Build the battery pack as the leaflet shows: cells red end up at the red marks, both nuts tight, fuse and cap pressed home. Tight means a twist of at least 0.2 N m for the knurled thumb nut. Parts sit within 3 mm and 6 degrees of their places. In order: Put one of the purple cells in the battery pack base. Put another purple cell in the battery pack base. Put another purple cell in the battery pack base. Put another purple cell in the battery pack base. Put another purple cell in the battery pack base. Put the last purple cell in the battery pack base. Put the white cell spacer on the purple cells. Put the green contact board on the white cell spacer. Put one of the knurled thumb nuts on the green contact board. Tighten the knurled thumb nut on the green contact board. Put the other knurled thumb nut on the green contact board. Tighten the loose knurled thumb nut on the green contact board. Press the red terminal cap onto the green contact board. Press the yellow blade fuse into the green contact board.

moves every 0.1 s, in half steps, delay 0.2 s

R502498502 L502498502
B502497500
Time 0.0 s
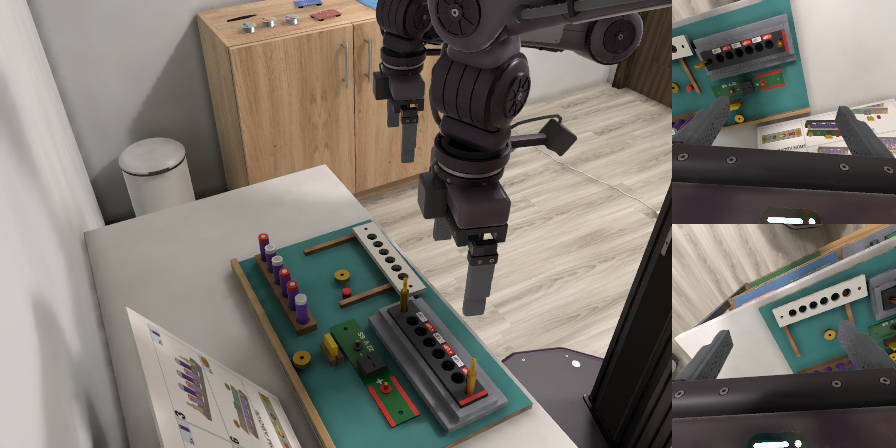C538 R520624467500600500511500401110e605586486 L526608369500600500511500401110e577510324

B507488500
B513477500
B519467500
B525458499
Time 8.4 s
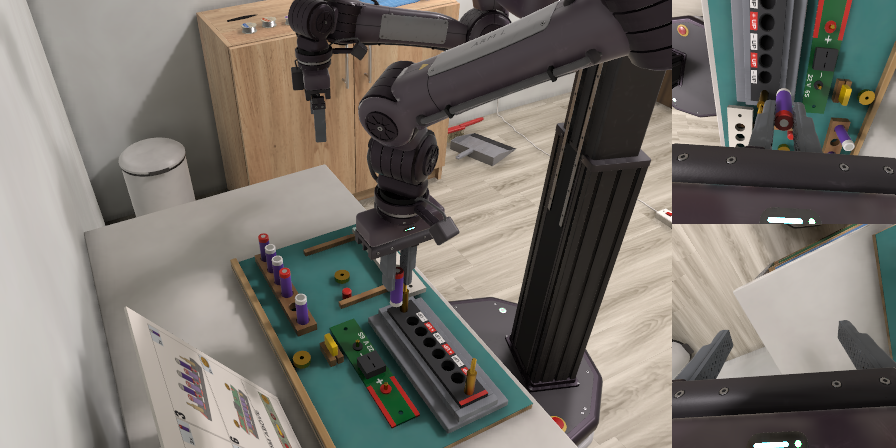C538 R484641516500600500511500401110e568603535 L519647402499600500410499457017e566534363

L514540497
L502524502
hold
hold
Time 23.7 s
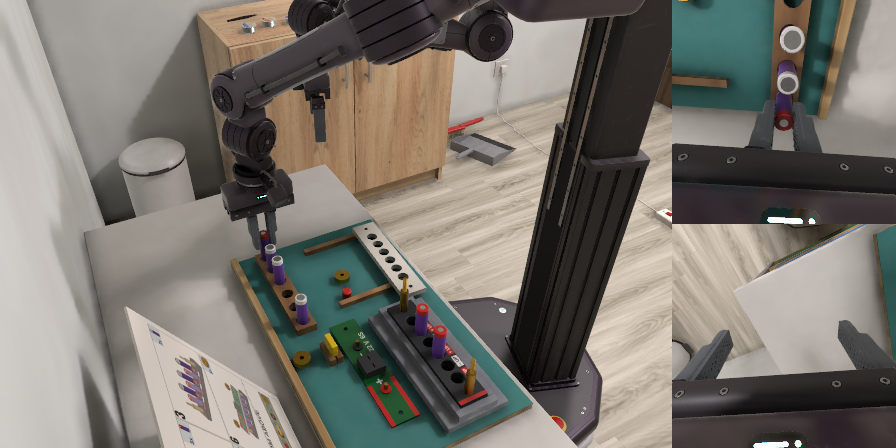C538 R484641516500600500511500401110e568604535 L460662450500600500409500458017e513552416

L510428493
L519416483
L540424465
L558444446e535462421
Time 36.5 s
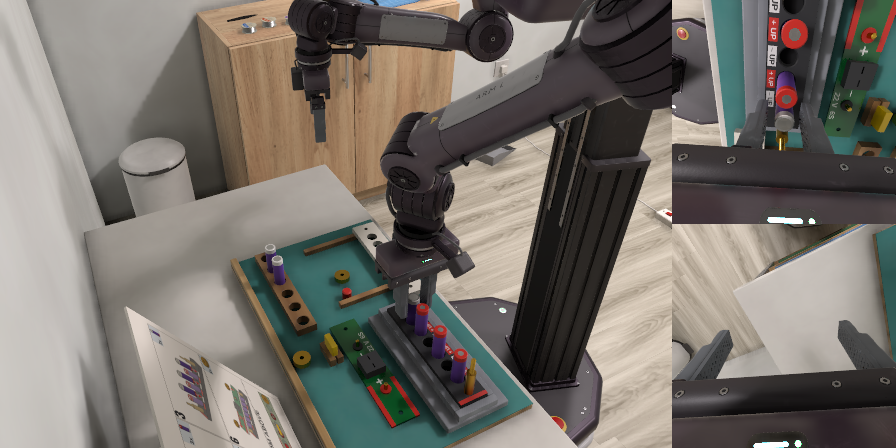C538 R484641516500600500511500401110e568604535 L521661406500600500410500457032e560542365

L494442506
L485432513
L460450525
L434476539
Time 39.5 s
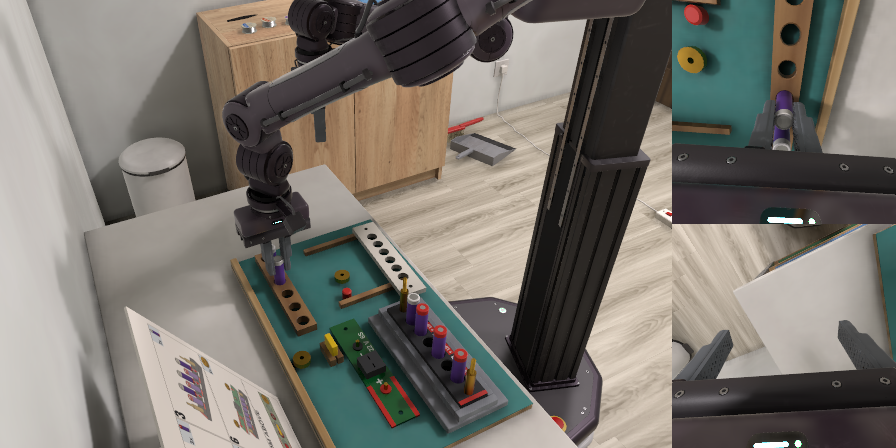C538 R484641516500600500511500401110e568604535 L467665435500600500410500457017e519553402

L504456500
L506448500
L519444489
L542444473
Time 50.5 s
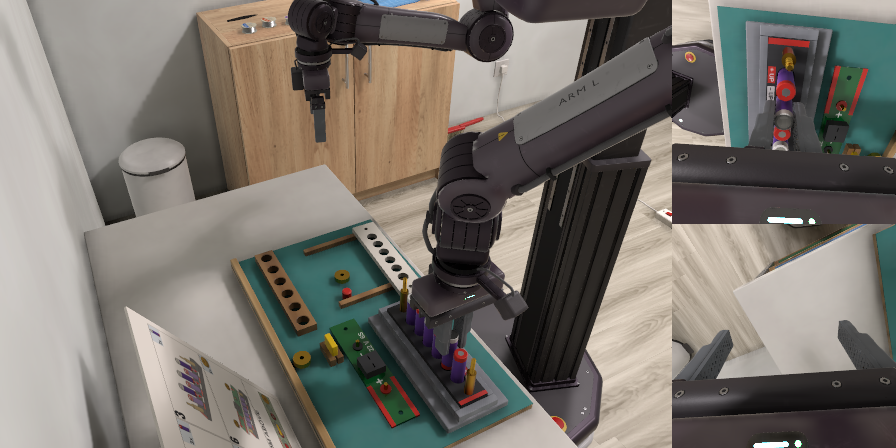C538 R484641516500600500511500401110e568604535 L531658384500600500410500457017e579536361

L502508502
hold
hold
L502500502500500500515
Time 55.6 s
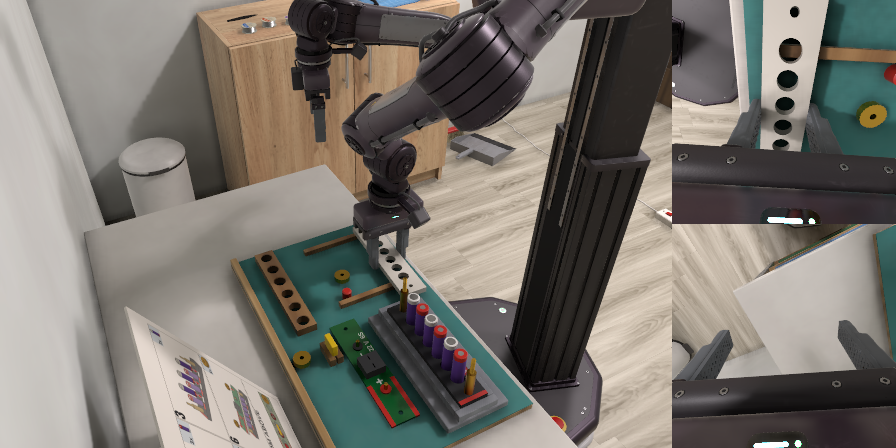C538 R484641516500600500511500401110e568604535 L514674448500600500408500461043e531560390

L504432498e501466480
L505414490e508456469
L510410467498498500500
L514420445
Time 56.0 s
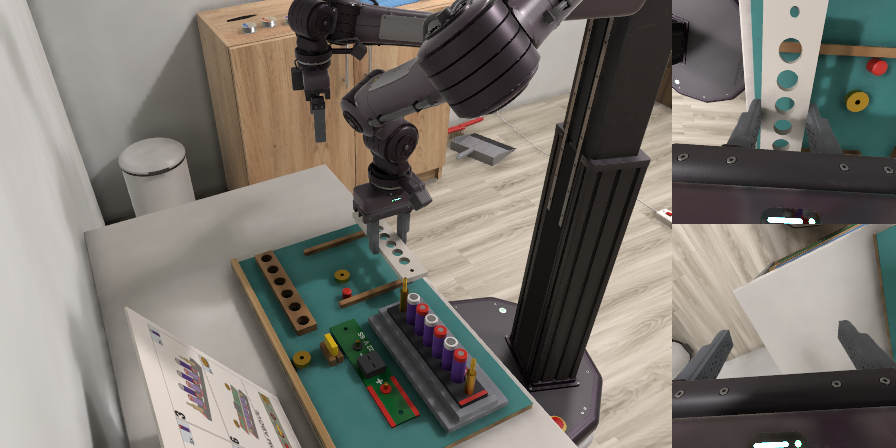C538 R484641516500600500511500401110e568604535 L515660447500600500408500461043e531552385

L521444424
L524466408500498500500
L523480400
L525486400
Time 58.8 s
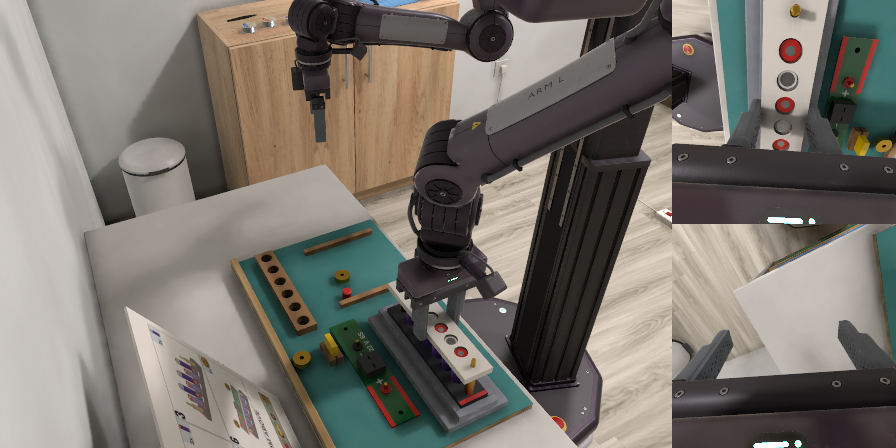C538 R484641516500600500511500401110e568604535 L528658392500600500409500457043e572537362

hold
hold
L502500502500500500515
hold
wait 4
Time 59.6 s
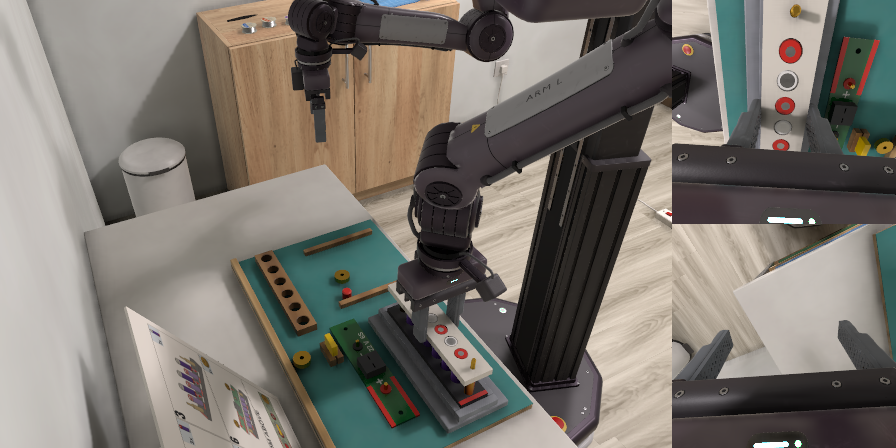C538 R484641516500600500511500401110e568604535 L528658392500600500410500457053e572537362

L502490502500498500500
L502472502500496500500
L494462502500482500500
L482460499500454500500
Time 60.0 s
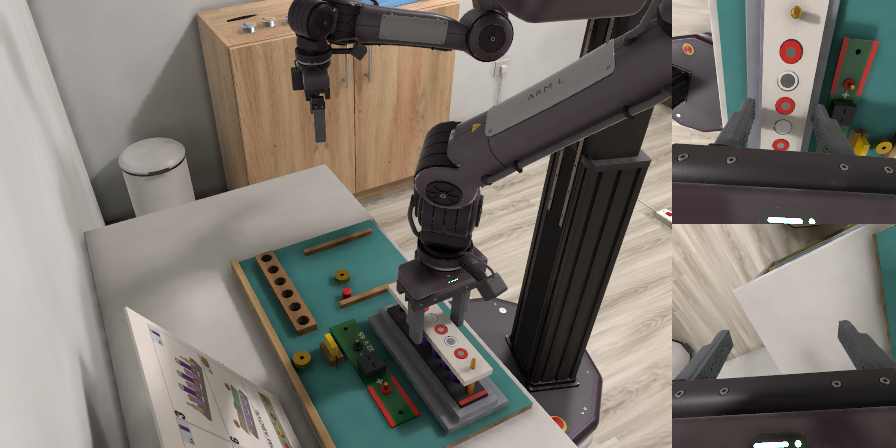C538 R484641516500600500511500401110e568604535 L528656392500600500410500456058e574536362

L470470498500438500485
L458488497500432500500
L452504497500432500500
L452508495500432500500
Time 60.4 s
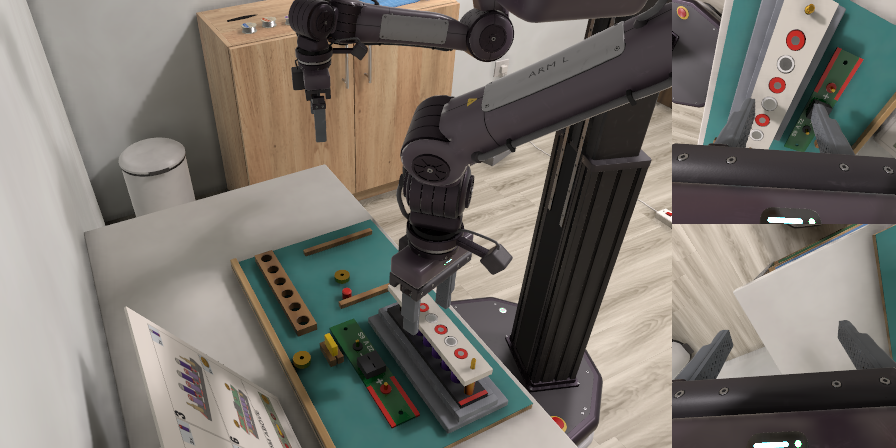C538 R484641516500600500511500401110e568604535 L521650391500600500436500423053e573536362

L454512495500432500500e455508509
L456518497500432500500
L462526499498432500500
L472534498500432500500
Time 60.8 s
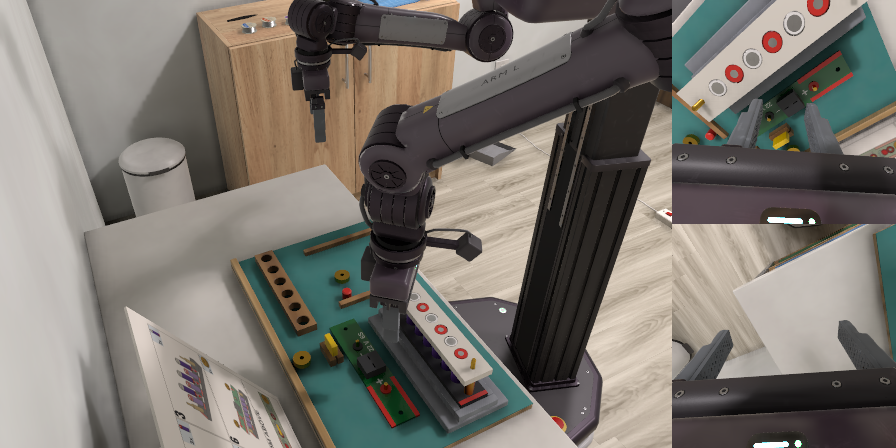C538 R484641516500600500511500401110e568604535 L510654390500600500484500401043e563538364

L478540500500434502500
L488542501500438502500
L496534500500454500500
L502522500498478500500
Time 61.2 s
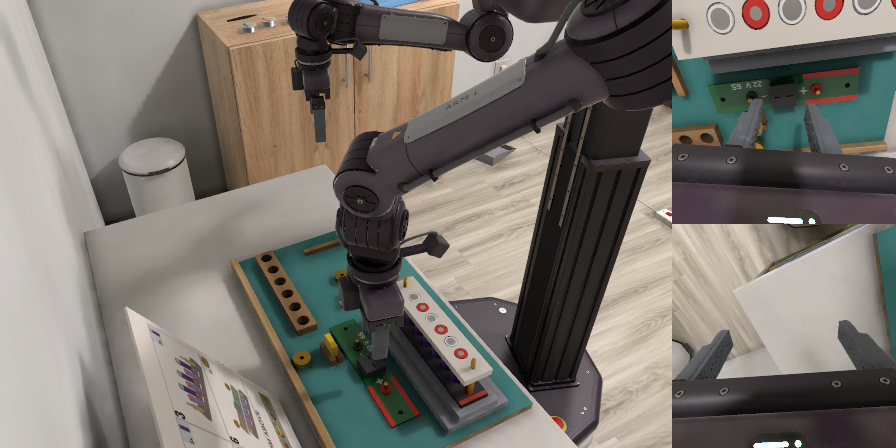C538 R484641516500600500511500401110e568604535 L505663390500600500534500406043e557544367

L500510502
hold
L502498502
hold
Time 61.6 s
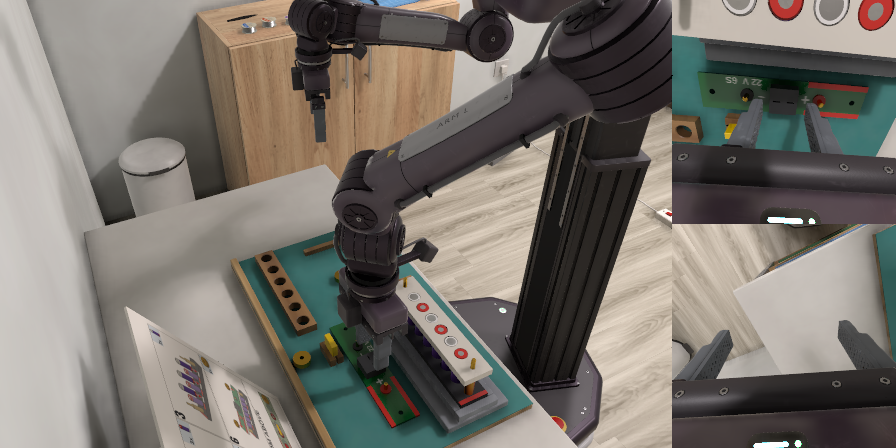C538 R484641516500600500511500401110e568604535 L505666389500600500543500410043e555546368

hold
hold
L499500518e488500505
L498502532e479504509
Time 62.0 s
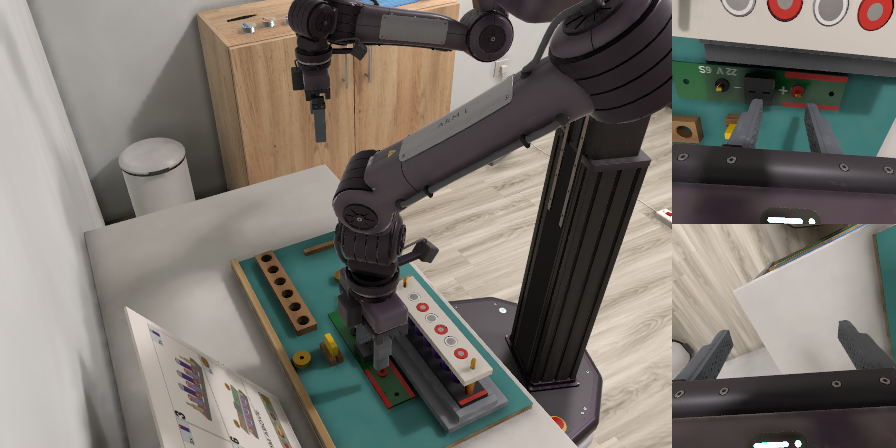C538 R484641516500600500511500401110e568604535 L505666389500600500543500410043e555546368

L496504536
L498504532
L501500520
hold
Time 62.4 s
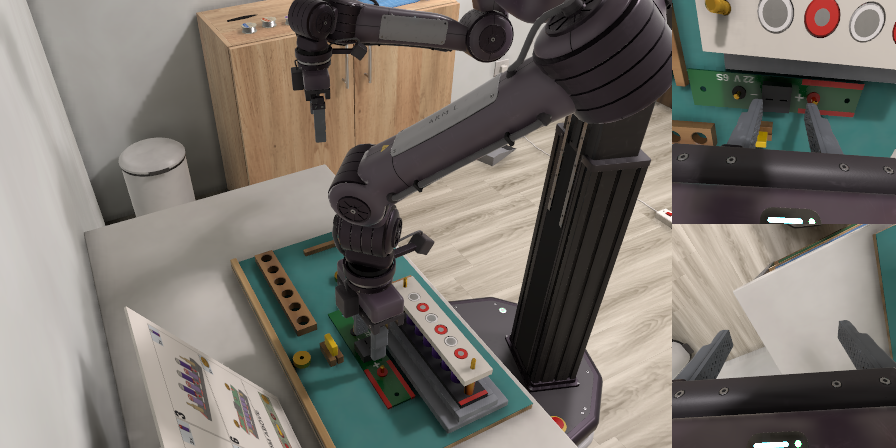C538 R484641516500600500511500401110e568604535 L504667396500600500543500410043e552547369

hold
hold
L500512502
L500522502
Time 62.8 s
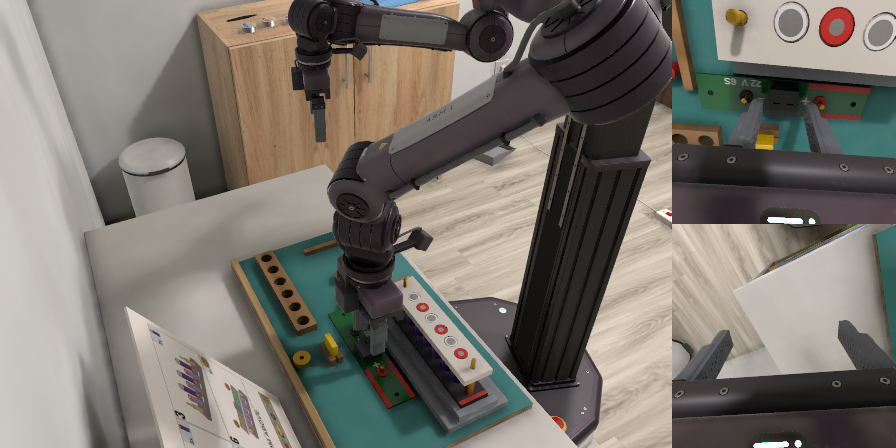C538 R484641515500600500511500401110e568604535 L504667397500600500543500410043e552547369

L502524502
L500520502
L502514502
L502508502
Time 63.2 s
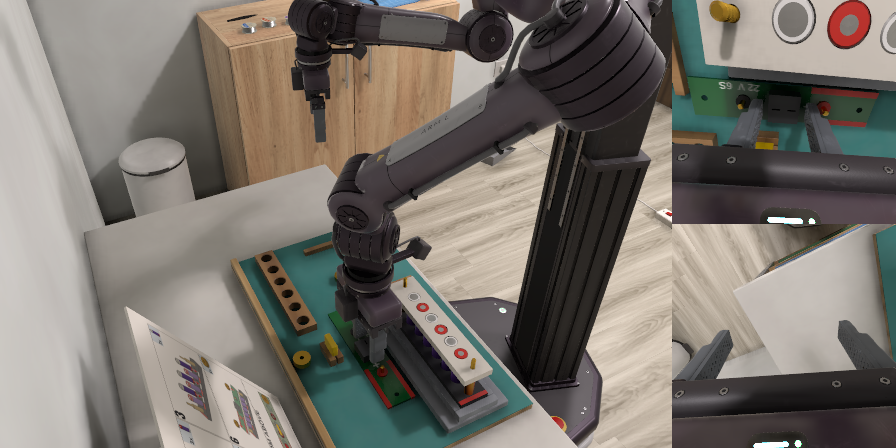C538 R484641516500600500511500401110e568604535 L504673397500600500543500410043e550550371

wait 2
L502498502500500500460
L502498502500500500460
L502498500500500500460
hold
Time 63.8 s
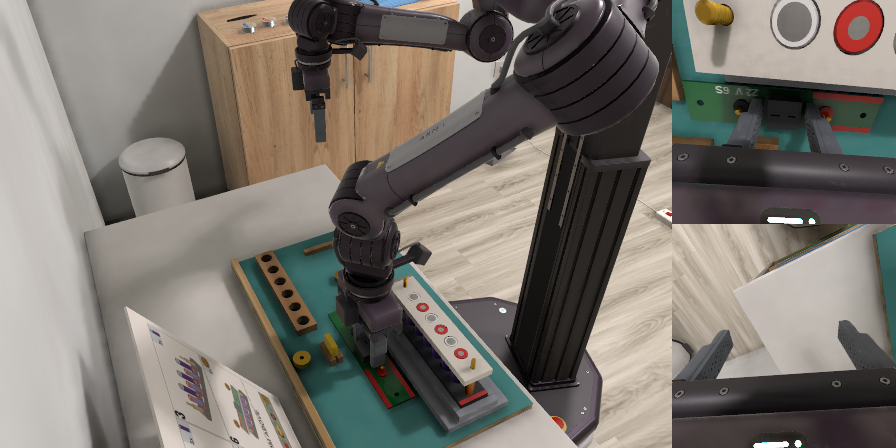C538 R484641516500600500511500401110e568604535 L504674397500600500543500410043e550551371

L500498502500500500468
hold
L500494502
L502482502
L502464502
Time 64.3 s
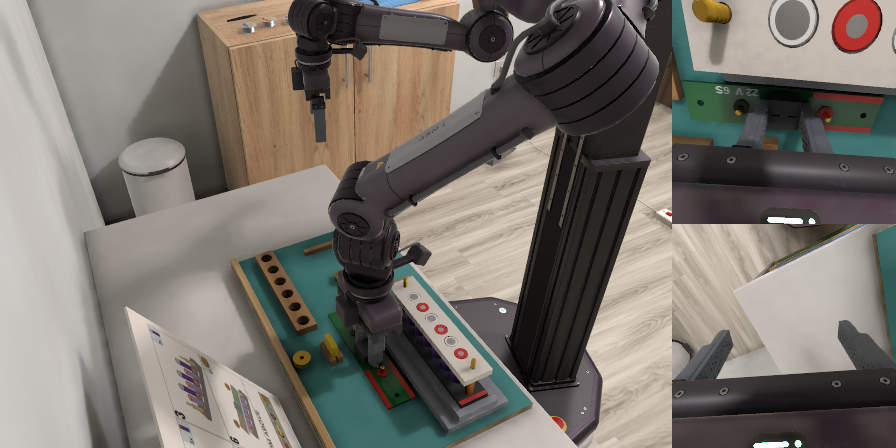C538 R484641516500600500511500401110e568604535 L504674397500600500543500410032e550551371

L506442502
L514426499e529460478
L528418496e540456475
L542416495
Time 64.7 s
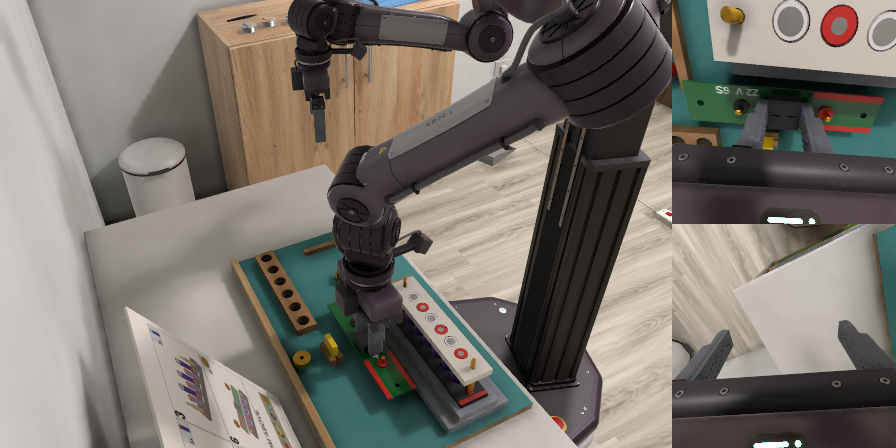C538 R484641516500600500511500401110e568604535 L504664397500600500543500410032e555545367

L560426492
L571440487
L573454487
L565470490
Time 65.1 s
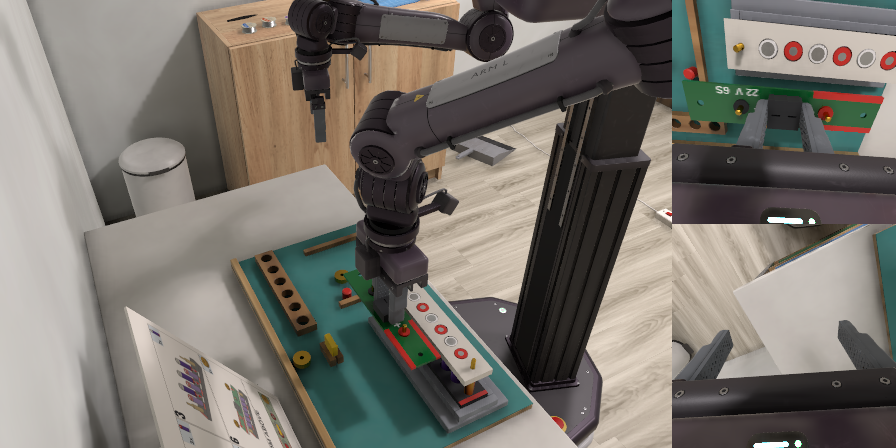C538 R484641516500600500511500401110e568604535 L515648395500600500543500410032e571536362

L546500495
L524524498
L508524499
L504514502
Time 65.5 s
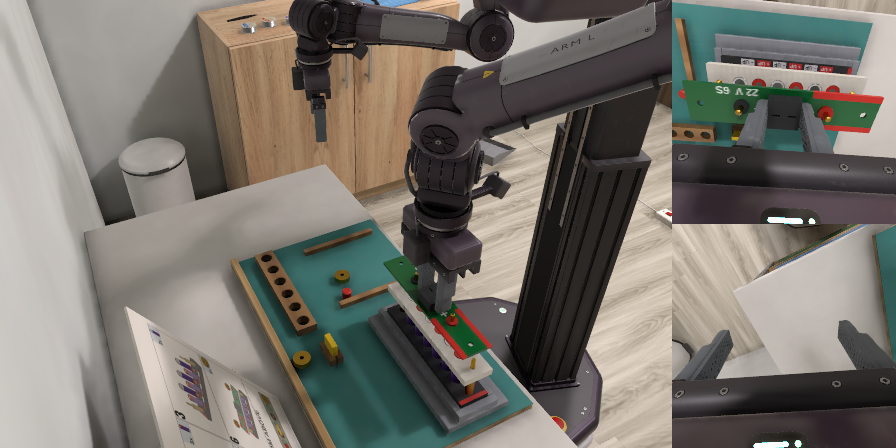C538 R484641516500600500511500401110e568604535 L527644392500600500543500410032e580534361

L502506502
hold
hold
hold
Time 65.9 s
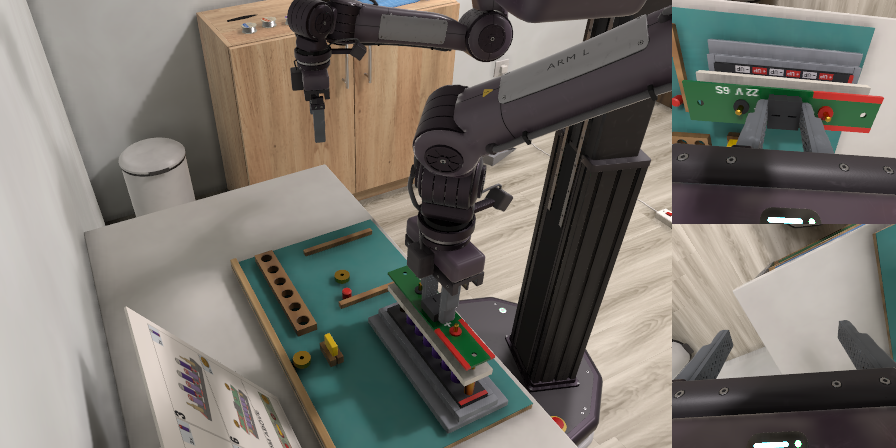C538 R484641516500600500511500401110e568604535 L527648392500600500543500410032e579535361

L502502502
L502508502
L502510504
L502510504
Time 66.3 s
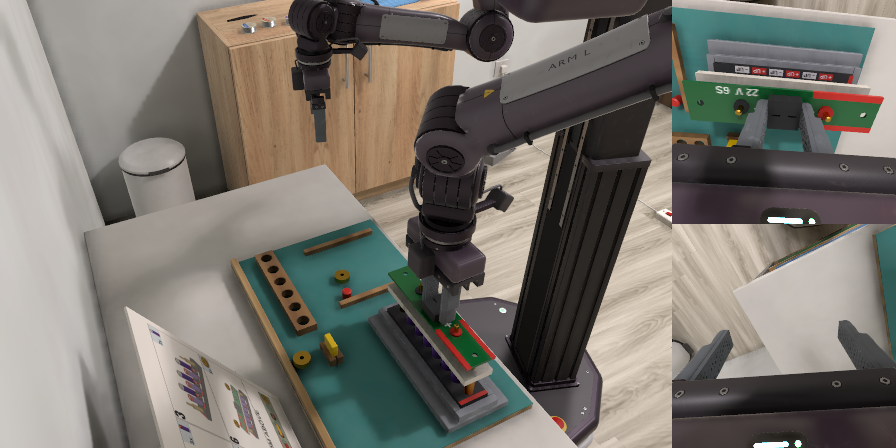C538 R484641516500600500511500401110e568604535 L528648392500600500543500410032e579535361

L502512502
L502512502
L500512502
L502510502
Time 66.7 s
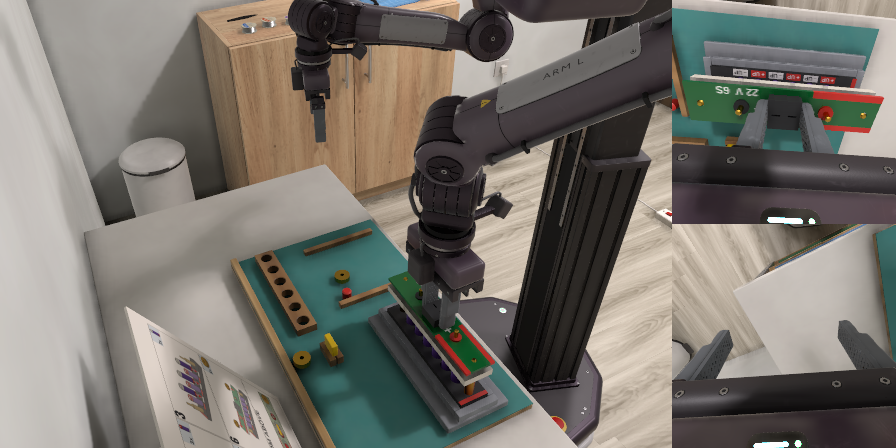C538 R484641516500600500511500401110e568604535 L528651392500600500543500410032e577536361

L502506502
hold
hold
hold
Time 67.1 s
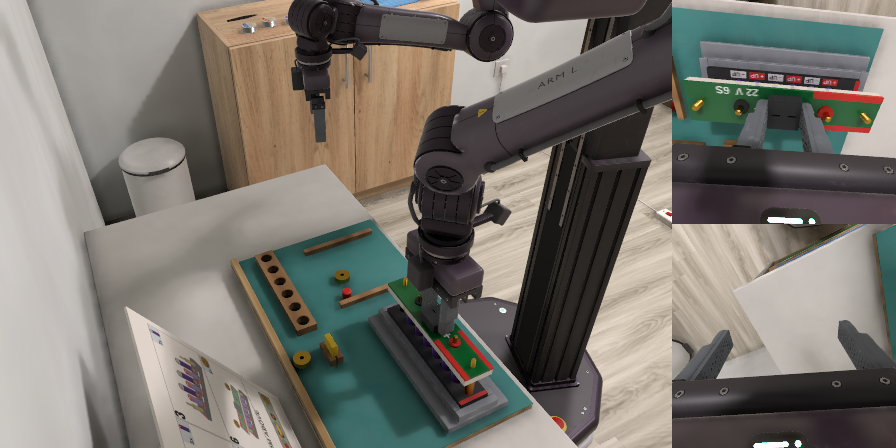C538 R484641516500600500511500401110e568604535 L528653392500600500543500410032e577537361

L502500502500500500511
hold
hold
hold
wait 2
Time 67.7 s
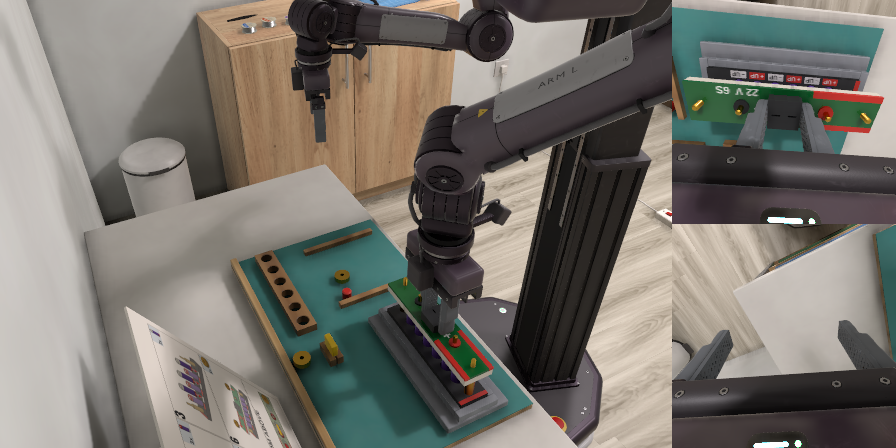C538 R484641516500600500511500401110e568604535 L528653392500600500543500410043e577537361

L502496502
L502480502
L498462502
L480460503500498500500
L460472503500496500494
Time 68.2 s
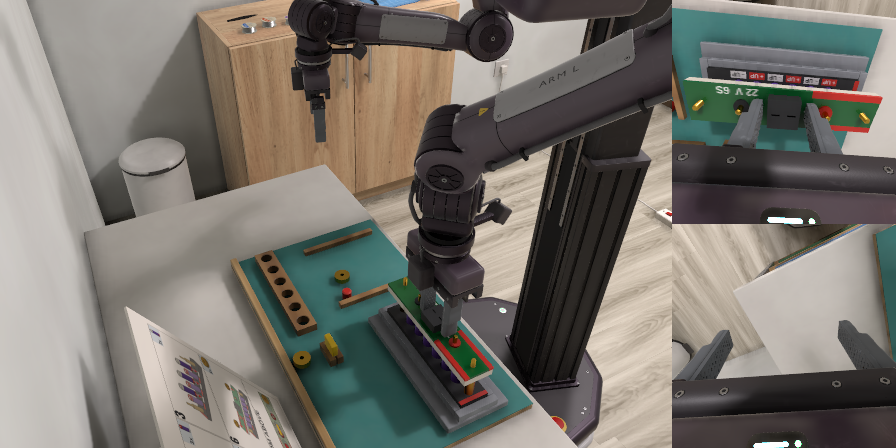C538 R484641516500600500511500401110e568604535 L528651392500600500543500410043e579535361

L434496503
R500500502 L414516504500498500500e417520514
L404524505500496500500e407518520
L404526503498496500500
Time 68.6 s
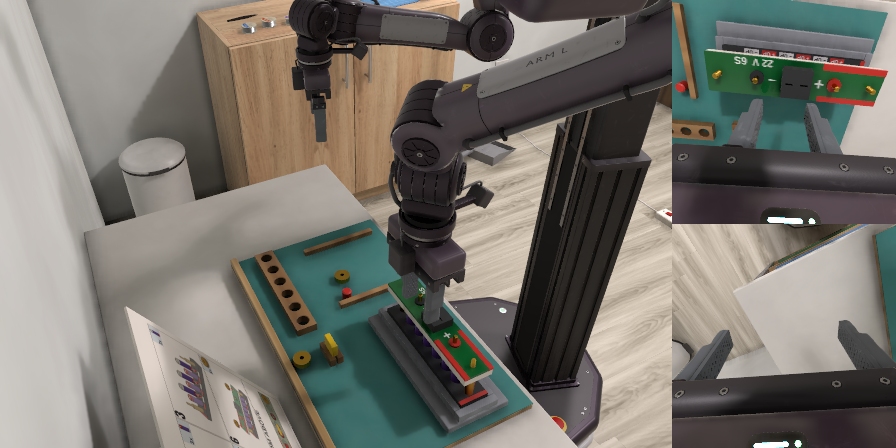C538 R484641516500600500511500401110e568604535 L516647393500600500544500410043e568538363

L406526504498496502500
L408526504500496502500
L410532504500496502500
L420540503500496500500
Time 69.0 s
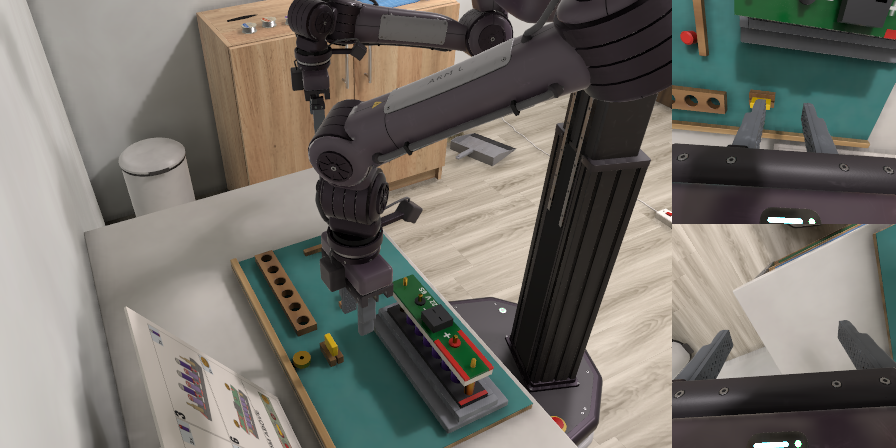C538 R484641516500600500511500401110e568604535 L494654393500600500547500412037e549543370

L448548504500496500500e441530548
L474550502
L494536500498498502500
L502518502
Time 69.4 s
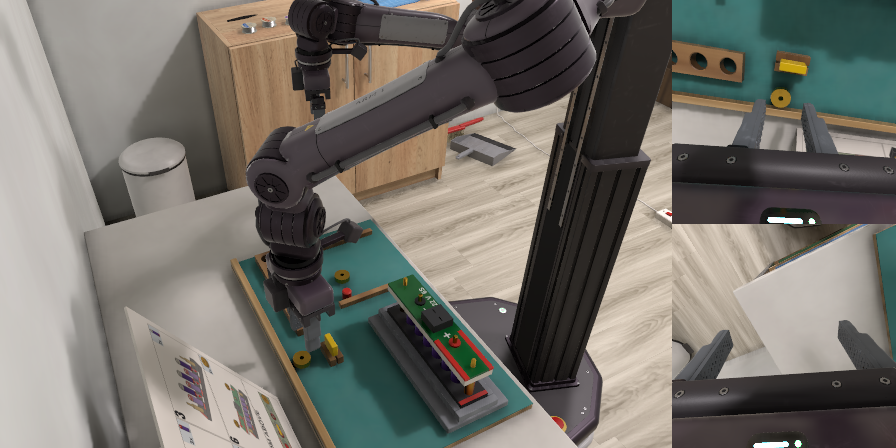C538 R484641516500600500511500401110e568604535 L479664393501600501550500413037e536550380

hold
L502500502
hold
hold
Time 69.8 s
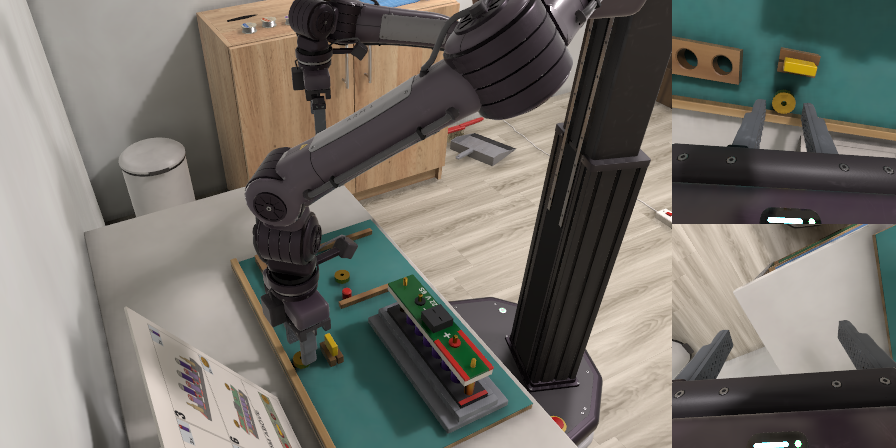C538 R484641516500600500511500401110e568604535 L479668393500600500551500414037e536552381

L502510502
L502522502
L502526502
L502522500
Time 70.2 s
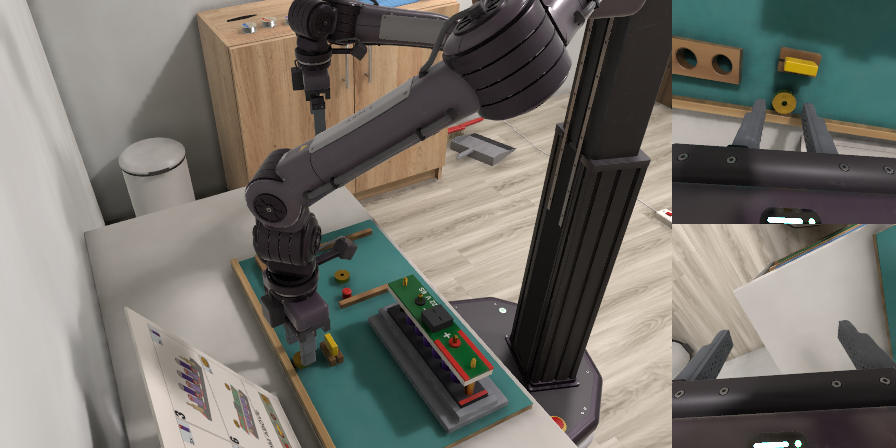C538 R484641516500600500511500401110e568604535 L479670393500600500551500414037e535553382

L502514502
L502506502
L502502502
hold
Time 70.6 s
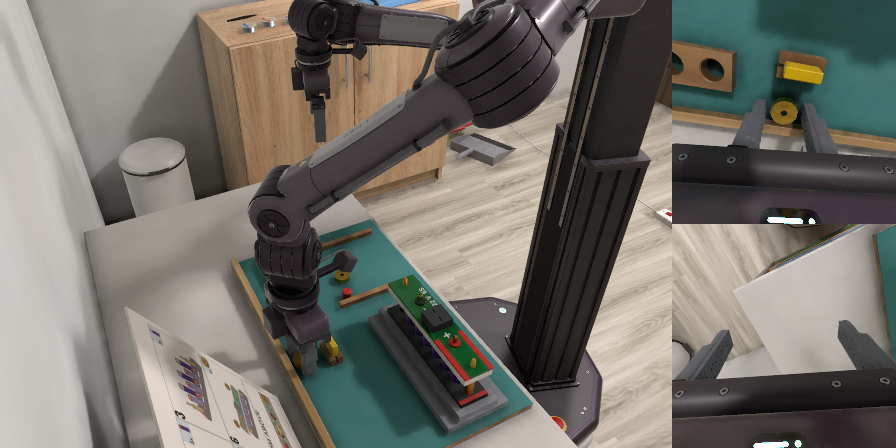C538 R484641516500600500511500401110e568604535 L479675393500600500551500414037e534556384

hold
L502498502500500500463
hold
hold
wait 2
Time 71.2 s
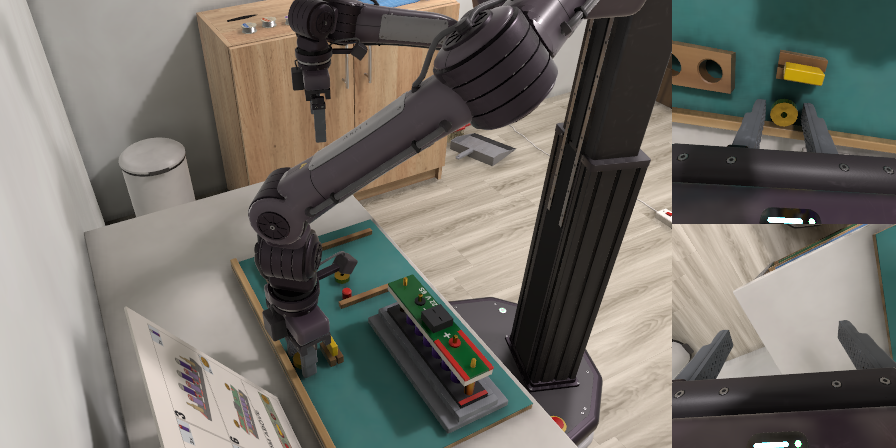C538 R484641516500600500511500401110e568604535 L479675393500600500551500414037e534556384

hold
L502494502
L502480502
L504462500
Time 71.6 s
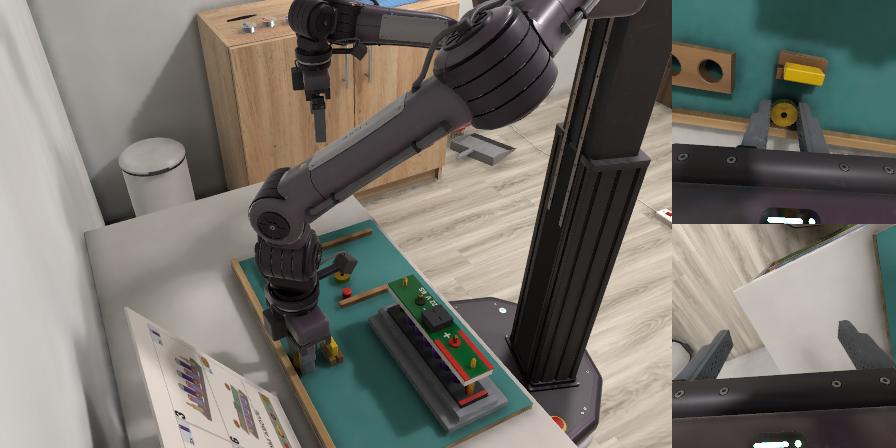C538 R484641516500600500511500401110e568604535 L479675393500600500550500414026e534556384

L516442497500492500500
L532430492500484500500e531460460
L559438482500480500500e553458450
L582450474500480500500
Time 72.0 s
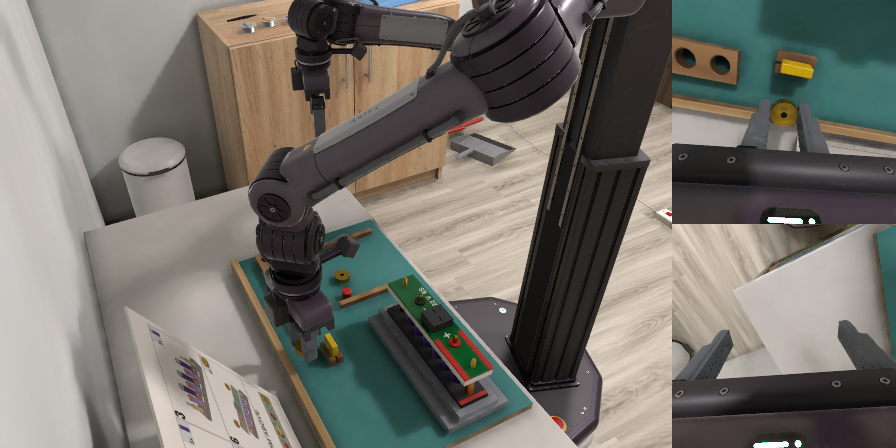C538 R484641516500600500511500401110e568604535 L482664392500600500556500417026e540549377

L594460470500478500500
L596462467500478500500
L596464469500478500500
L594464470500478498500
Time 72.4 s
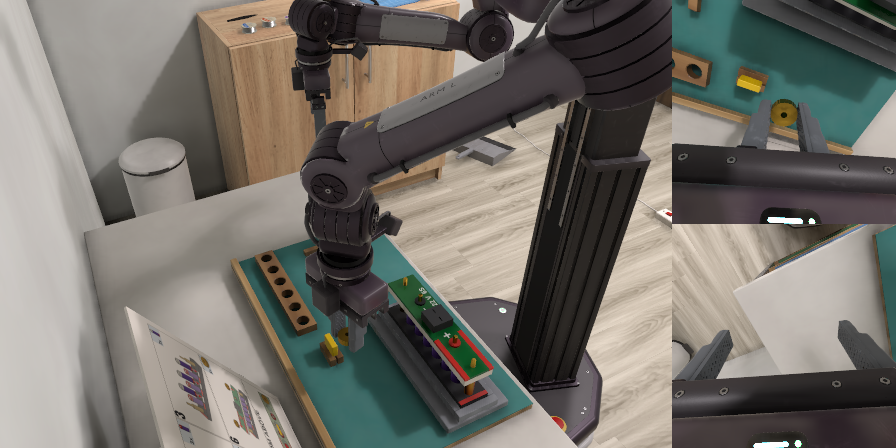C538 R484641515500600500511500401110e568604535 L501654385499600500569500427026e559541365

L594464470500478498500
L594464470500480500500
L592466472500480500500
L584474474502480500500
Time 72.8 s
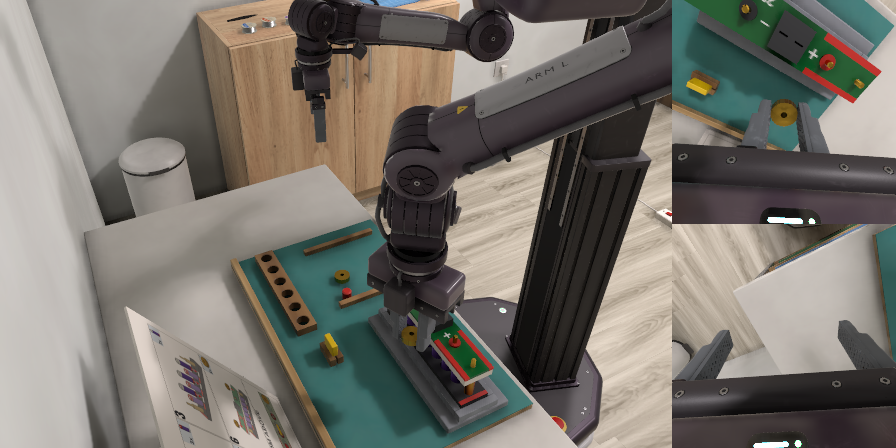C538 R484641516500600500511500401110e568604535 L522646378500600500580500440026e581534361

L563498480502484500500
L539522489500488500500
L516528497
L502518500
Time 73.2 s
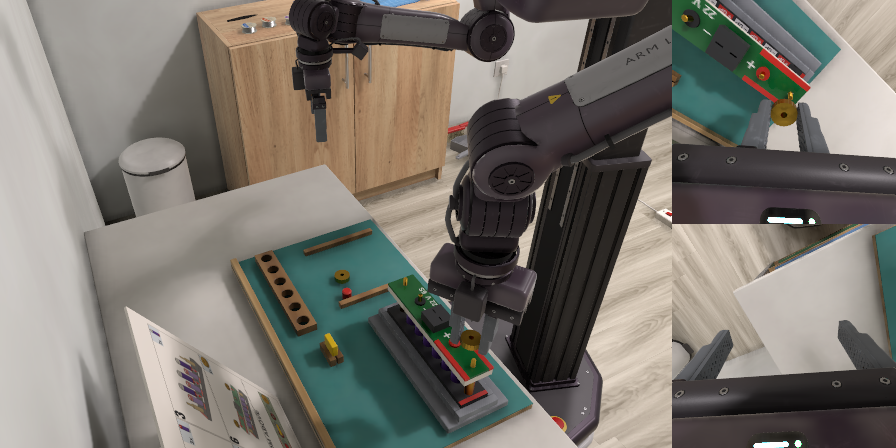C538 R484641516500600500511500401110e568604535 L537646373500600500587500451026e593529362

L502508502
hold
hold
hold
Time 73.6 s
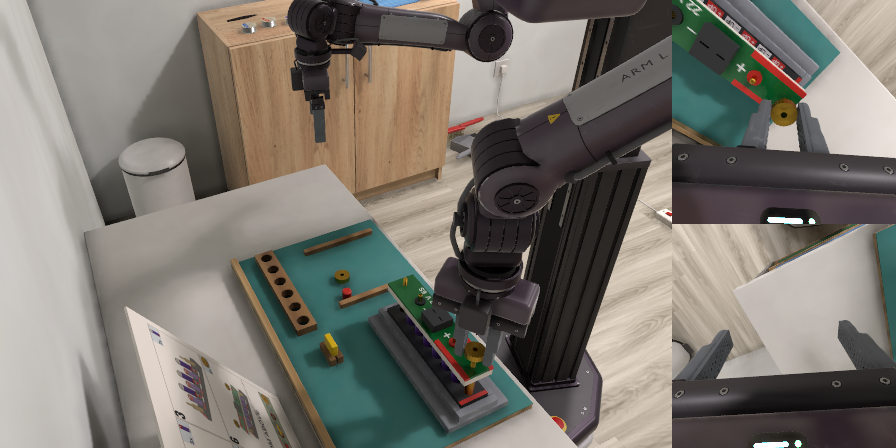C538 R484641516500600500511500401110e568604535 L537649373500600500587500451026e592530362

L500502502
L500508502
L500510502
L502512502
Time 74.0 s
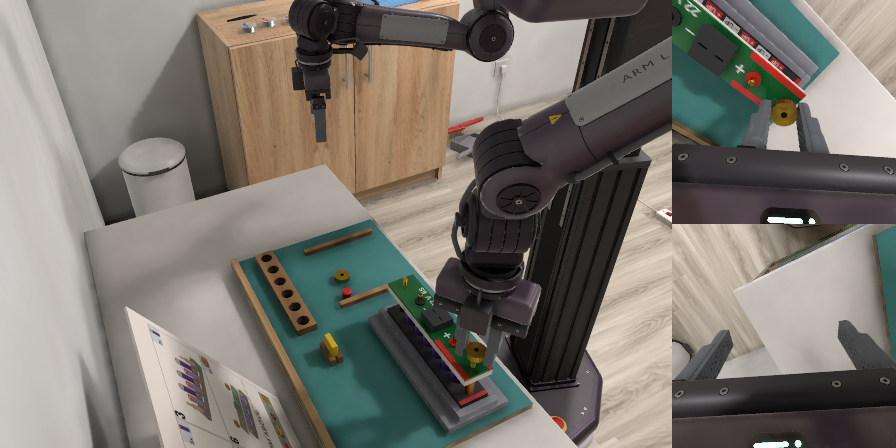C538 R484641516500600500511500401110e568604535 L537650373500600500587500451026e592530362

L502512502
L502510502500506500500
L502506502500542500500
L502502502500582500500
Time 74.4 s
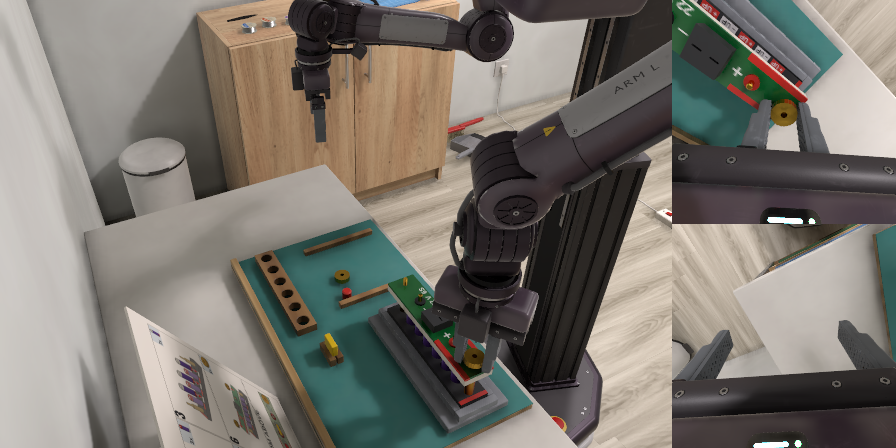C538 R484641516500600500511500401110e568604535 L537652373500600500586500449026e590531361

L502502502500600500500
L502502502500604500500
L502502502498604500500
L502502502498604500500
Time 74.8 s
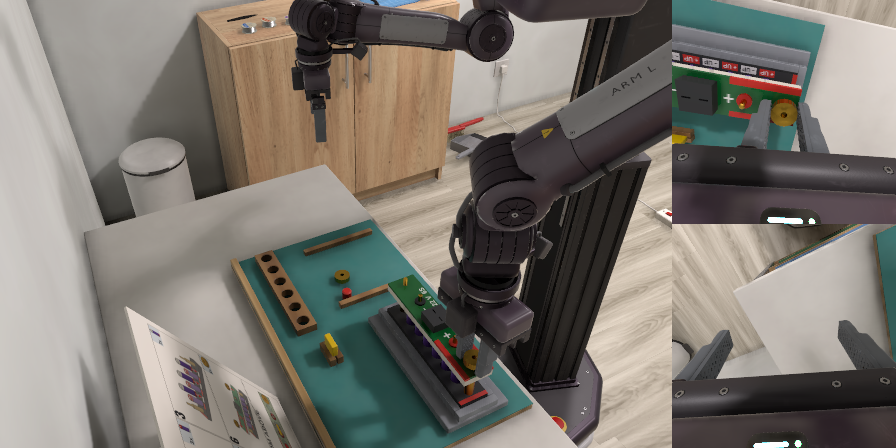C538 R484641516500600500511500401110e568604535 L537652373500600500533500406026e589531361

L502502502500604500500
L502502502500604500500
L502502502500604500500
L502502502500604500500
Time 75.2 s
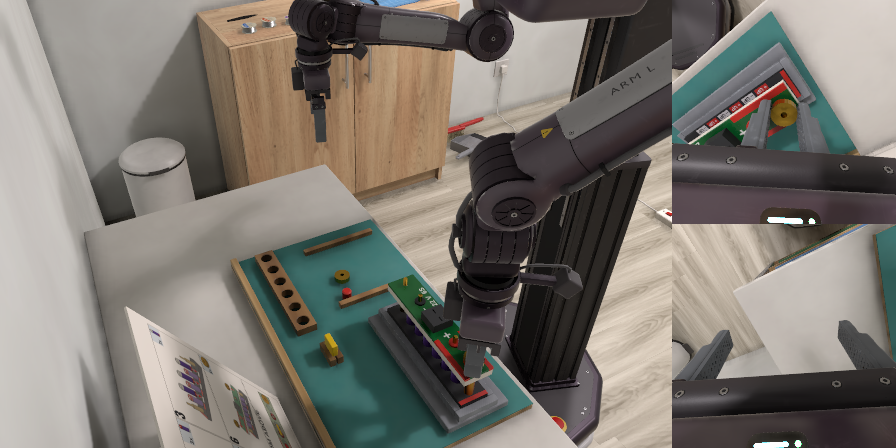C538 R484641516500600500511500401110e568604535 L537652373500600500456500410026e589531361

L502502502500604500500
L502502502500604500500
L502502502500604500500
L502500502500604500500
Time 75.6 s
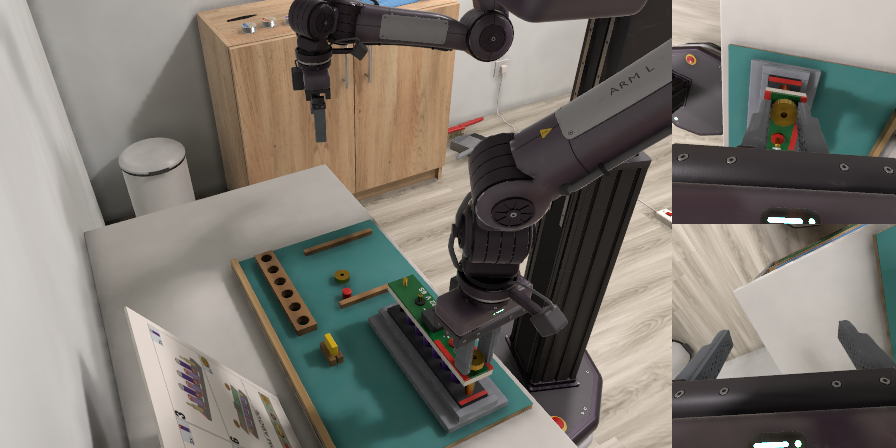C538 R484641516500600500511500401110e568604535 L537653373500600500405500468026e589531361

L502500502500604500500
L502500502500604500500
L502500502500604500500
L502500502500604500500
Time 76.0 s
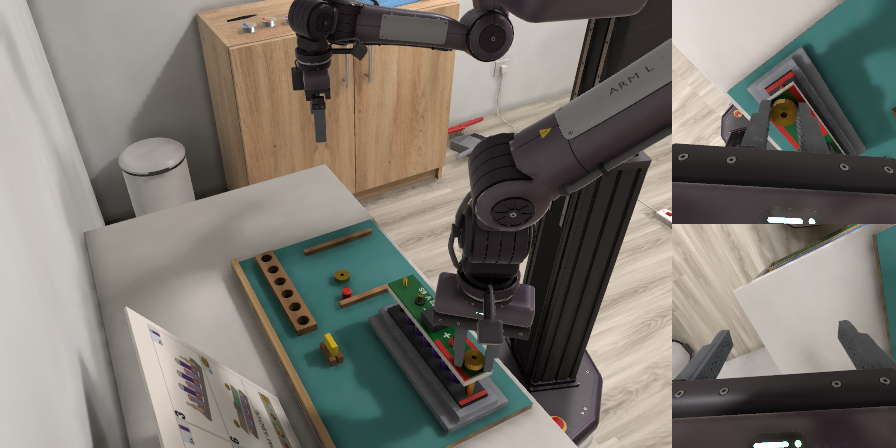C538 R484641516500600500511500401110e568604535 L537653373500600500411500546026e589531361

L502500502500604500500
L502500502500604500500
L502500502500604500500
L502500502500604500500
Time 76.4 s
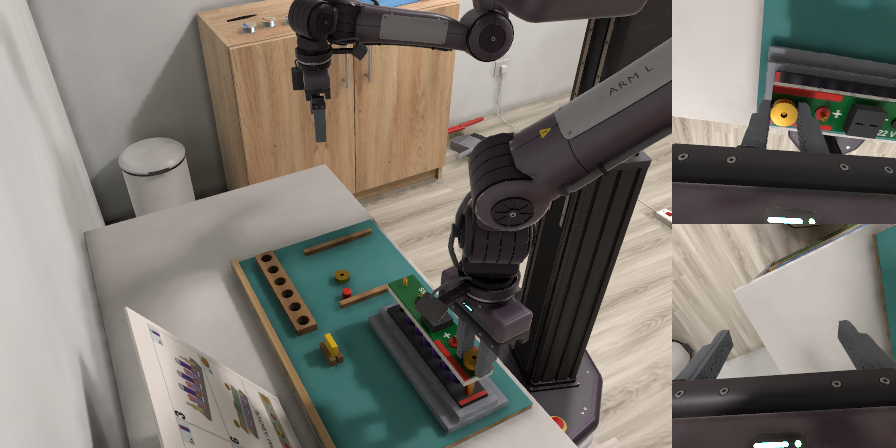C538 R484641516500600500511500401110e568604535 L537653373500600500470500595026e589531361

L502500502500602500500
L502500502500602500500e502504502
L502500502500604500500
L502500502500604500500
